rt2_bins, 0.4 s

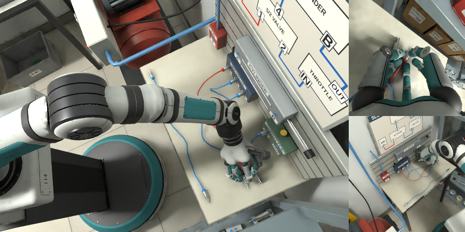R 701 -155 28, 10 -69 -72, -97 8 -22, 25, tips 0 -21 147, 19 -7 146, 12 17 146, -12 16 147, -19 -6 146. Camera 594 -171 884, -8 31 -95, 96 -23 -16

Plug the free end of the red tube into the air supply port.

0 128 127 122 128 128 128 232 128 132 128 123 130 128 125 122 128 131 125 128 133 130 128
